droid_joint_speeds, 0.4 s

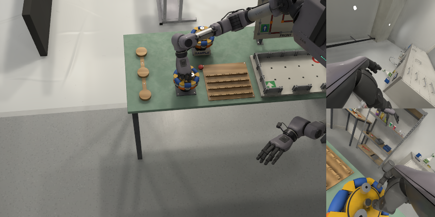R joints 9 38 82 74 -83 -76, 435 -428 951, -1 0 -100, 34 94 0, 18, tips 16 22 125, 22 67 125, 5 44 74, -11 40 66, -27 37 59. L joints -18 8 125 159 25 -167, 484 216 1095, 72 25 -65, -69 13 -71, 96, tips 15 12 123, 26 -105 124, 5 -106 125, -16 -106 122, -40 -102 103. Torso joints 632. Base. Camera 1226 440 2556, -30 -41 -86, -82 58 1

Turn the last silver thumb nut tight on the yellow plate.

[0.17, 0.03, -0.29, 0.03, -0.06, -0.18, 0.86, -0.002, 0.001, -0.001, 0.000, 0.000, 0.000, 0.000, 0.000, 0.000, 0.000, 0.000, 0.000, 0.000, 0.000, 0.000, 0.00, 0.00, 0.00, 0.00, 0.00, 0.00, 0.00, 0.000, 0.000, 0.000, 0.000, 0.000, 0.000, 0.000, 0.000, 0.000, 0.000, 0.000, 0.000, 0.000, 0.000, 0.000, 0.000, 0.000, 0.000, 0.000]
